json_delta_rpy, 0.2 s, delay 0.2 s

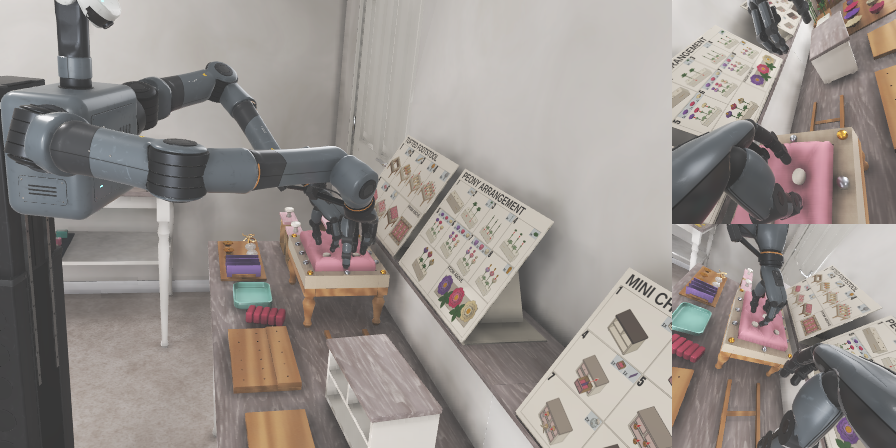R 652 12 276, -1 0 -100, 23 97 0, 76, tips 17 1 124, 28 93 125, 6 93 125, -13 40 66. L 577 266 203, 3 7 -100, -84 55 1, 22, tips 17 -20 123, 26 -73 125, 6 -45 70, -13 -41 62. Base. Camera 677 -1238 759, -5 95 -32, 99 8 8

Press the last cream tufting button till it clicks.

{"left": {"position": {"x": -2.5, "y": 2.0, "z": -7.4}, "rotation": {"roll": 1.0, "pitch": 1.4, "yaw": -0.1}, "grip": 0.17}}
